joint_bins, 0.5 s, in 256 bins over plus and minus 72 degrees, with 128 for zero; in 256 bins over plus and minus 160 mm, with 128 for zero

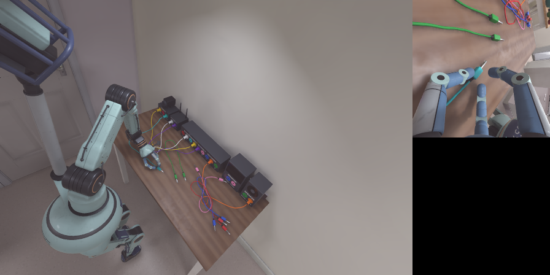R joints -34 42 121 116 -59 52, 346 45 836, 17 -75 -64, -79 -49 37, 29, tips 0 -22 146, 20 11 146, -20 12 146. Torso joints 269. Base. Camera -31 -554 1889, 56 41 -72, 72 -67 18

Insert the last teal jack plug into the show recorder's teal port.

130 132 127 125 130 131 54 128 127 128 128 128 128 128 127 129 128 128 128 128
